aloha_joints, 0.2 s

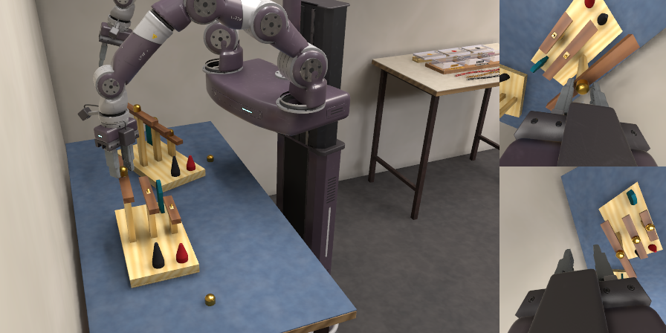R joints 35 0 16 123 0 21 75, 353 -398 363, 28 -20 -94, -89 31 -33, 40. L joints -16 42 16 76 0 46 125, 523 57 244, 0 0 -100, 94 33 0, 34. Torso joints 812. Base. Camera 901 1131 845, -51 -71 -48, -81 58 -1
[-0.276, 0.727, 0.282, 1.318, 0.003, 0.810, 2.178, 0.36, 0.619, 0.004, 0.281, 2.145, -0.004, 0.361, 1.311, 0.43, 0.812, 0.000, 0.000, 0.000]

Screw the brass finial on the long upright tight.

[-0.272, 0.725, 0.284, 1.319, 0.012, 0.806, 1.950, 0.00, 0.619, 0.003, 0.281, 2.145, -0.004, 0.361, 1.311, 0.43, 0.812, 0.000, 0.000, 0.000]
